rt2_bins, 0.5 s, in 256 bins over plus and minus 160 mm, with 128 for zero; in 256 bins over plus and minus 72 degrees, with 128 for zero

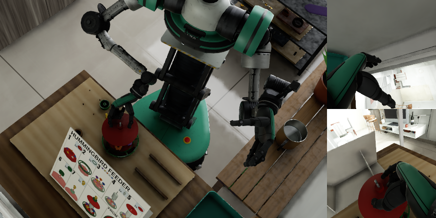R 473 -99 194, 68 35 -64, 45 -89 -1, 38, tips 15 10 124, 15 83 125, 7 44 74, -10 40 65, -21 39 59. L 530 322 673, 83 -55 10, -55 -78 31, 96, tips 15 12 123, 21 -106 124, 4 -106 125, -13 -107 122, -28 -104 102. Base. Camera 1011 224 1628, -43 -13 -89, -47 88 10

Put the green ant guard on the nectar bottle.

0 102 106 146 130 123 129 154 128 128 128 128 128 128 128 128 128 128 128 128 128 128 128 128 128 128 128 128 128 0 128 128 128 128 128 128 128 128 128 128 128 128 128 128 128 128 128 128
